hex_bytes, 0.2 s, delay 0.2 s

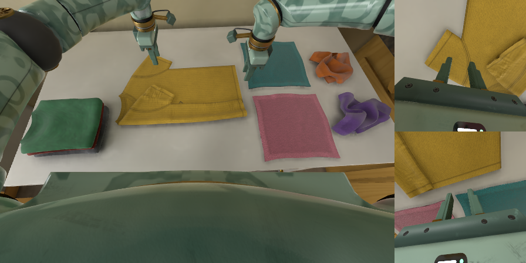R 187 441 407, 1 100 -1, 0 1 100, 32. L -166 442 488, 0 100 -1, -1 -1 -100, 36. Base. Head 0 69. Camera 1289, 0 93 36, 100 0 0

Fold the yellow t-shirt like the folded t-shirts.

800800800800800800B58800800800800800800AC28C682C7CF800800
